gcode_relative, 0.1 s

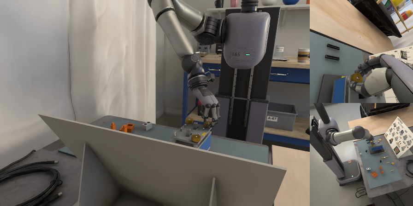R 438 -43 870, 0 0 -100, 64 77 0, 18, tips 13 23 104, 20 53 105, 6 54 105, -8 36 47. Base. Camera 1099 101 1146, -85 -43 -31, -45 89 0

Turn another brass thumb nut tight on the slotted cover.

G91 G1 X0.0 Y0.8 Z-0.3 A0.0 B-0.1 C-11.7 S2.7
